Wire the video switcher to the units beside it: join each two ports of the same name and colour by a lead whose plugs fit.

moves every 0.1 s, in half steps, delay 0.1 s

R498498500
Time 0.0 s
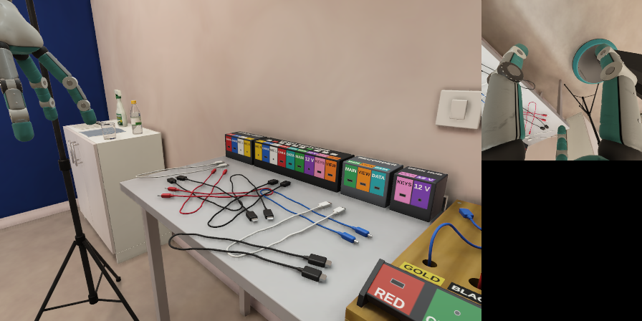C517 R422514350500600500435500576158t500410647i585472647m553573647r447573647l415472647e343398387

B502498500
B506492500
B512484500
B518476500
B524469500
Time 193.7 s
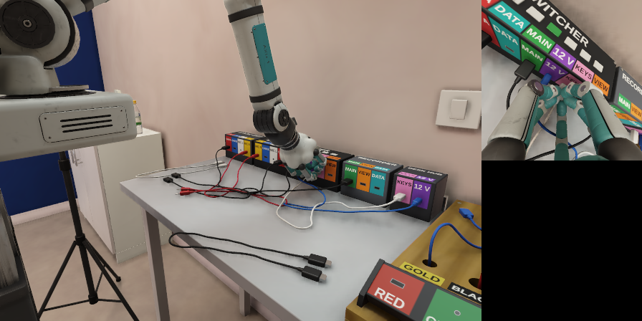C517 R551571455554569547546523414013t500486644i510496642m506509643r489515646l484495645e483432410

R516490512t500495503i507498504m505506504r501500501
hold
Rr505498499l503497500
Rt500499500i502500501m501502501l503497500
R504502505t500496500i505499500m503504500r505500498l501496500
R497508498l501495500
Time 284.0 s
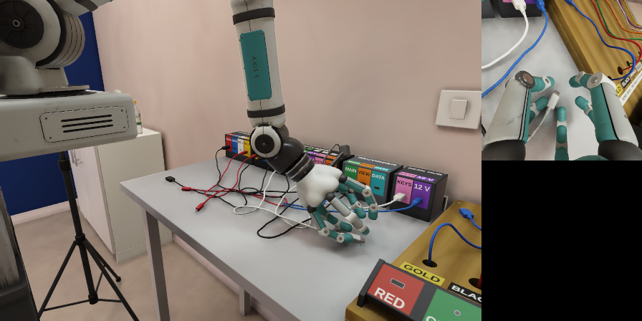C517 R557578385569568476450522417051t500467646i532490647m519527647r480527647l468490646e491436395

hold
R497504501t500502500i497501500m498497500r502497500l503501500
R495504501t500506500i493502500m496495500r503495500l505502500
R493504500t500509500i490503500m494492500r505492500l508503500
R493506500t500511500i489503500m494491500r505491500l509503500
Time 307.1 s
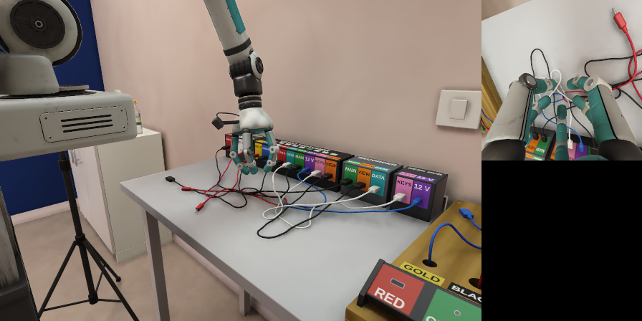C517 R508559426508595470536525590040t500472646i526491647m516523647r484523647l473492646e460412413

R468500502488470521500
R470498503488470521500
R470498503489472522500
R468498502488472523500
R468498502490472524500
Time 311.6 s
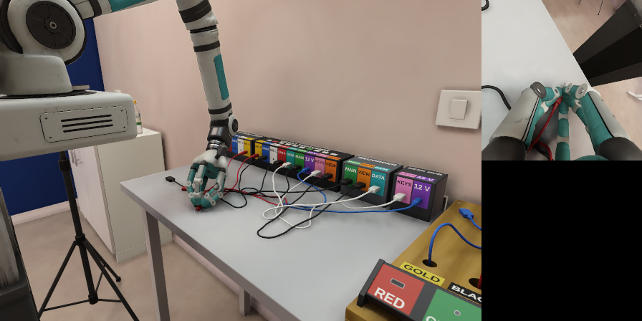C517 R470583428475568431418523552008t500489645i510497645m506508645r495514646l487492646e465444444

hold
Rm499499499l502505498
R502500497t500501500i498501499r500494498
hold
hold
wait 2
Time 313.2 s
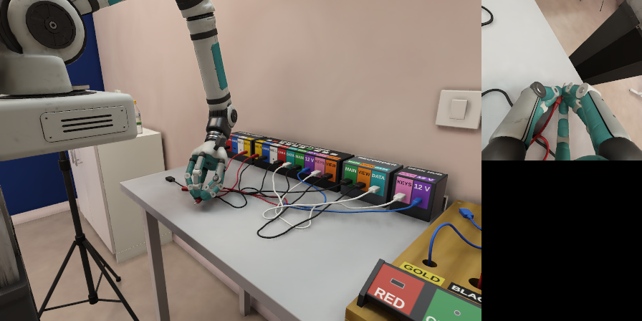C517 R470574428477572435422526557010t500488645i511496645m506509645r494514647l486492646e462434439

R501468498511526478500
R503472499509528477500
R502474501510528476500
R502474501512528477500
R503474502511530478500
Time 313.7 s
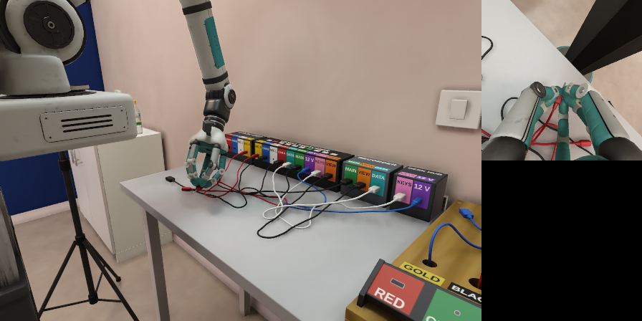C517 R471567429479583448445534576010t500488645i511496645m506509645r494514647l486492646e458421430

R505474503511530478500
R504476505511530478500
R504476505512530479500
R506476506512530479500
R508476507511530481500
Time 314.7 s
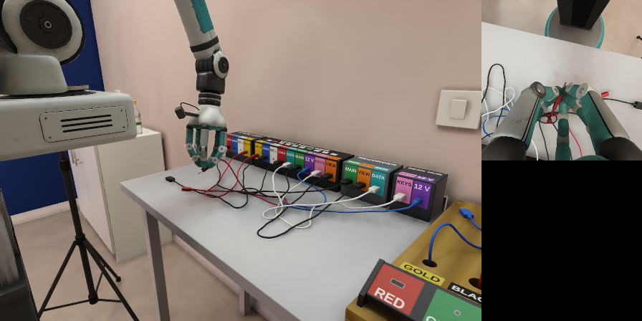C517 R475556435491597478507523597010t500488645i511496645m506509645r494515647l486492646e448406414

R511486516514532485500t500502499i496502498m498497499r501492497l505505498
R511488516513532487500t500505497i492503495m495493496r504489494l509507495
R513490517514534488500
R514492515514534488500
R514494515514534488500
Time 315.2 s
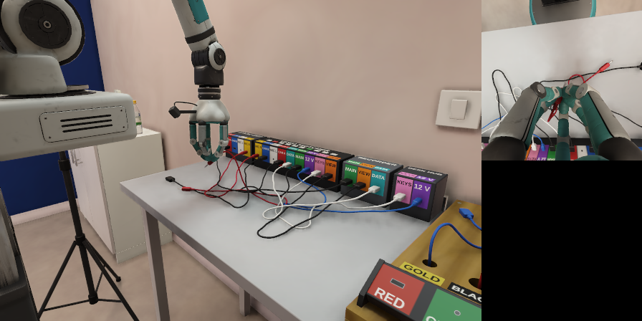C517 R478554440499600492539508592008t500489645i510497645m506508645r495514646l487492646e444403410

R513496517513534489500
R515498518515534490500
R516498519515534490500
R515500518514534492500
R515502518515534495500
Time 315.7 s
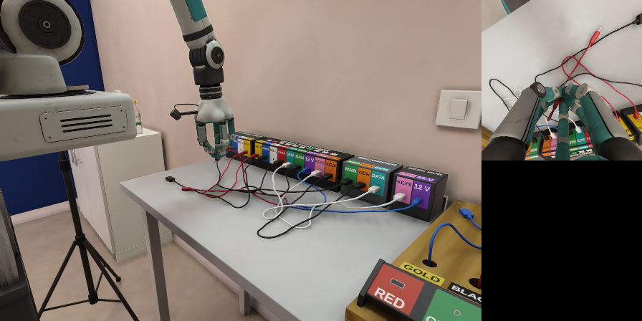C517 R483554446507600503566493575008t500489644i510497645m506508645r495514646l487492646e444402409

R515504518515534495500
R516504519516534493500
R516504519516534493500
R515502518516534496500
R515502518515534498500
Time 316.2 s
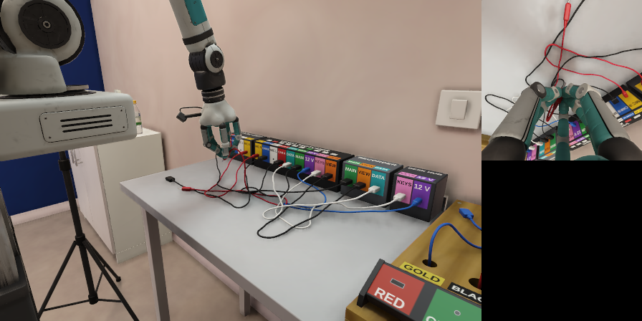C517 R487555453514598514585481549008t500489644i510497645m506508645r495514646l487492646e445403410

R516504519515534498500
R516504519518534497500
R516504519518534497500
R515502518517534499500
R513502517515530498500
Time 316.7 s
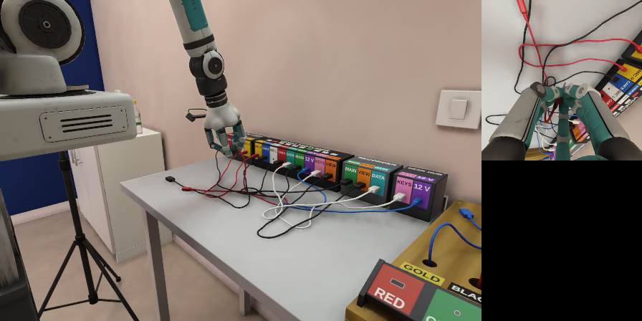C517 R492556459522595523595474516008t500489644i510497645m505508645r495514646l487492646e447405413

R512502519517530499500
R514504520519532500500
R515504521521532501500
R515504521520532502500
R515504521520532502500l508507495
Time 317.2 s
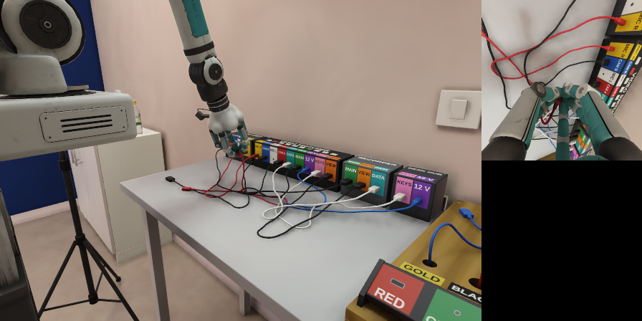C517 R496558465530591530595474484008t500489644i510497645m505508645r495514646l487492646e450407416

R516502519522532502500
R516504519522532502500
R516504519522532502500
R518504520522532502500
R516506519521530503500
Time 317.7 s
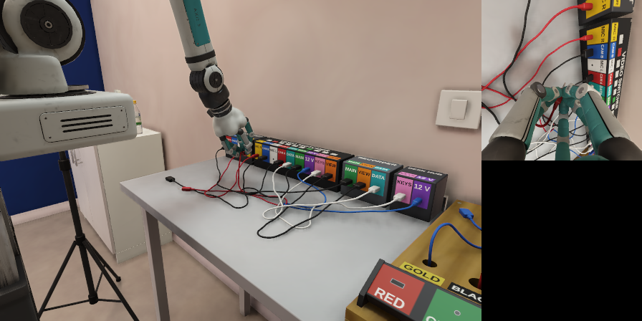C517 R501559471538585537586483452008t500489644i510497645m505508645r495514646l487492646e452411420

R516508519523530505500
R516508519523530505500
R517508518523530505500t500500501i498501499m499499499r500494498l503505498
R517510518523530505500i499501499m500500499l502505498
R517512518526530504500t500499500m499499499r499494498
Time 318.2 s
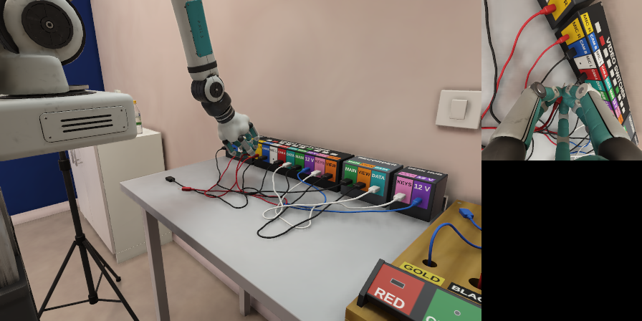C517 R506562477545578543569499428009t500488646i510496645m506508645r494514647l487492646e456416425

R517512518526528504500t500500499i499501499l503505498
R517514515525528506500
R518516516525528506500i498501499m499499499
R525522520521522503500t500501500
R531530526515516502500l503505498
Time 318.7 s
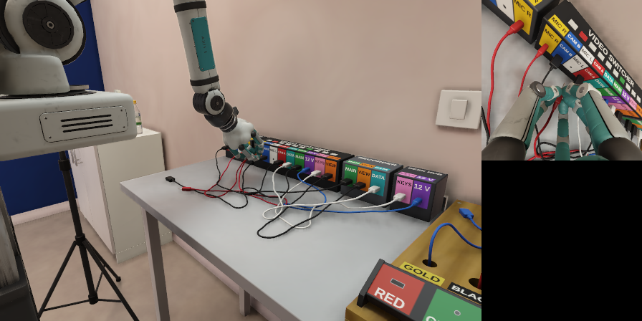C517 R511566483553571547549519415010t500488645i511496645m506509645r494514647l486491646e460424432

R531532526509510501500
R527526521505504499500
R516516512
hold
R501498498
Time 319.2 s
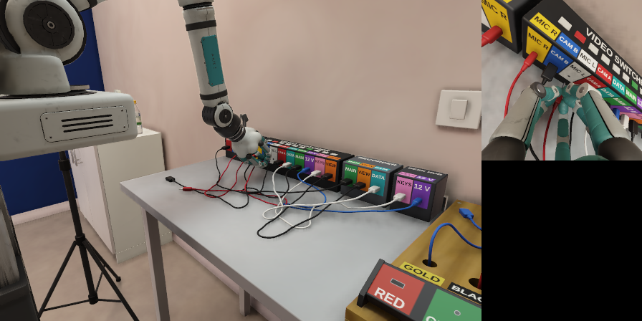C517 R517572488555568547546523414010t500488645i511496645m506509645r494514647l486492646e464431436

hold
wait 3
R507496504502504497500
R514494511505506496500
R513496513505504496500
R510496506501502498500
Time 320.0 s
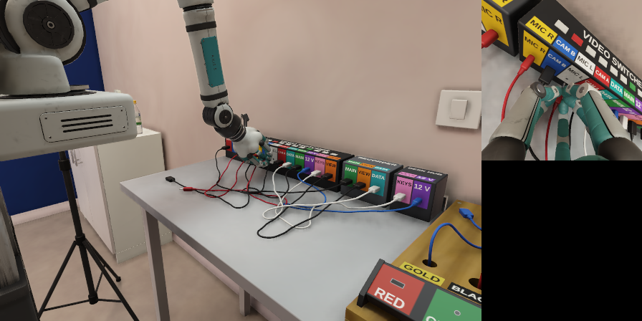C517 R519572489558566547544523413010t500488645i511496645m506509645r494514647l486492646e464433437

R507496504
R507494504
R505498503
R506500501
R508500502
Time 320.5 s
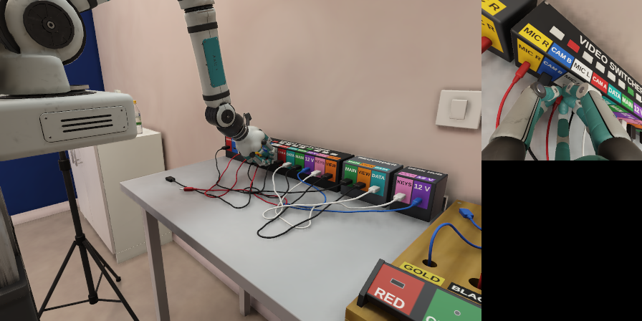C517 R521572491558566547543523413010t500488645i511496645m506509645r493515647l485492646e464433437

R507498504
hold
hold
hold
hold
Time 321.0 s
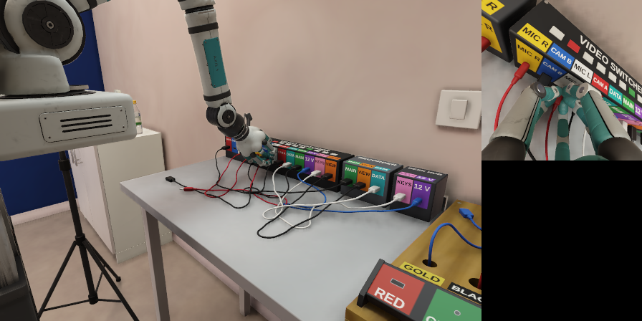C517 R521572491558567546543523413010t500488645i511496645m506509645r493515647l485492646e464433437

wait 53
R505496503
hold
R509498505
R512498507
R514498508
R512496507
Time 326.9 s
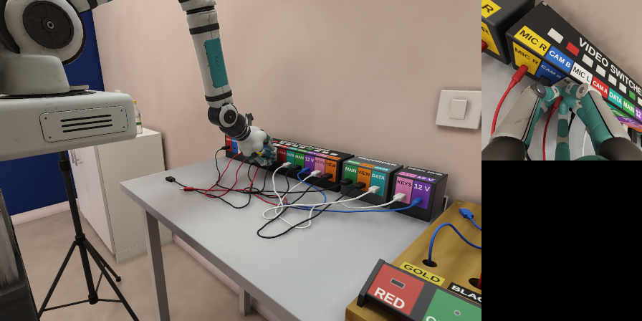C517 R523572492558567546543523413010t500488645i511496645m506509645r492515647l485492646e464434438

R514496508
R514498511
hold
hold
Rr502493497
hold
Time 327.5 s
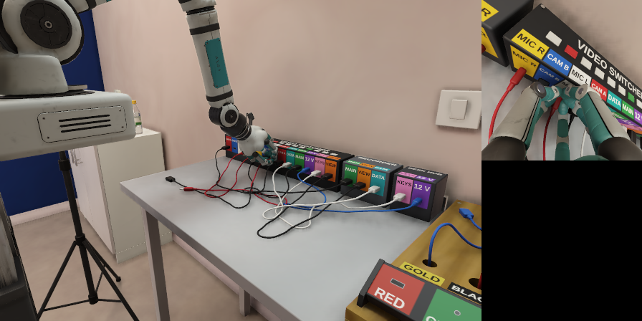C517 R523572493559566547544523413011t500488645i508498644m505510645r492515647l485492646e465434438

hold
R510498506t500498500i503499501m502500500r500495498l502503499
R506498501t500491501i510496502m506506501r496501499l496501500
R504498500t500485502i517495503m510511502r492506500l490499501
Rt500487501i519494503m510511501r492507499l489499500
R503494499t500490501i523493505m507508501r492507500l489499500
R503488499t500492501i525492507r496504500l491499500
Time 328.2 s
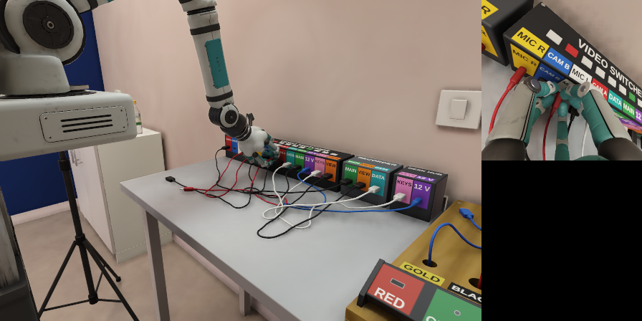C517 R523572493558566547543523413033t500475646i510497640m514520646r486520646l477492646e465434438

R502482501i527491508
R500474500t500501500i521493508m500500501
R503462499t500506500i508497506m497497500r502497501l503500501
R503456499499498502500i503499504m497496500
R494456491t500505500i501500503m497496500r503496500l505501500
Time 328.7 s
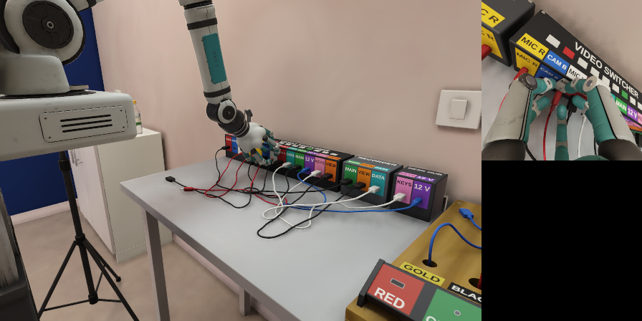C517 R522566492559566547544523413037t500474647i520494644m515521647r484522647l472491647e462429435

R480460479498496503500t500504500i501499502m498497500r503496500l506502500
R470472472t500502499i499500500m499498499r502497499l503501499
R468486471499498502500t500505498i493502497m496494497r505494497l507502497
R477496479499498502500t500501500i499500500m500499500r501499500l503501500
Ri501500501m501501501
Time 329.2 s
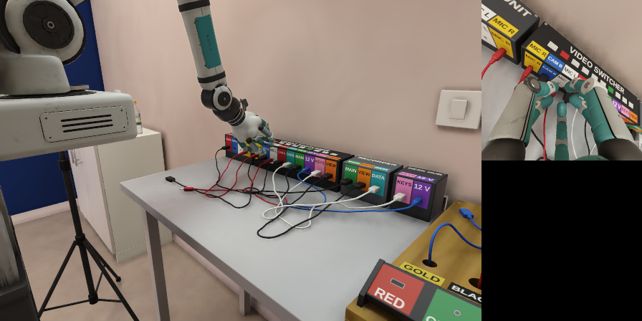C517 R516560487556568547545523414024t500480646i518494645m511515645r488516646l479493645e458421430

hold
hold
R503510499
R506522501
R508528502
